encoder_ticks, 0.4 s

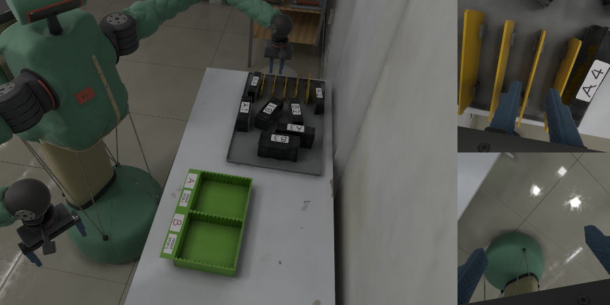R joints 104 91 -88 131 101 -102 59, 489 -486 234, 0 0 -100, -30 -95 0, 110. L joints 87 88 -85 115 91 -92 -42, 589 588 130, 0 -1 -100, -94 -35 0, 29. Torso joints 523. Camera 1078 -667 1104, -33 58 -75, 86 50 1
3229,3083,1052,3544,3195,887,2720,110,3042,3053,1079,3359,3085,1005,1567,29,523

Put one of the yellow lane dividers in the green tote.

3227,3095,1055,3541,3194,883,2721,110,3014,3070,1066,3351,3064,1037,1526,29,523
